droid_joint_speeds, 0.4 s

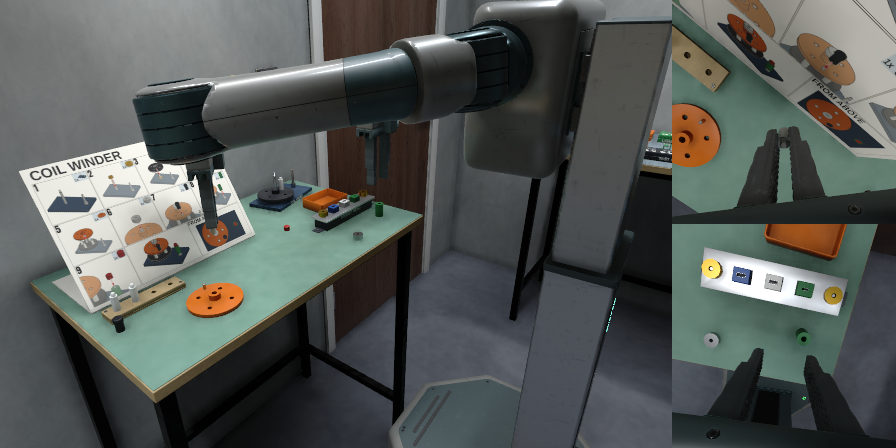R joints 78 17 -86 129 -99 98 -69, 394 -8 125, 0 0 -100, 1 -100 0, 48. L joints 82 59 -89 103 -96 85 -90, 584 386 103, 0 0 -100, 72 -70 0, 12. Torso joints 774. Base. Camera -195 936 514, 55 -72 -43, -80 -60 -3

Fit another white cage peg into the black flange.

[0.00, 0.00, -0.01, 0.00, -0.01, 0.00, 0.00, 0.62, 0.01, -0.43, -0.02, 0.04, -0.04, 0.04, 0.48, 1.00, 0.003, 0.000, 0.000, 0.000]
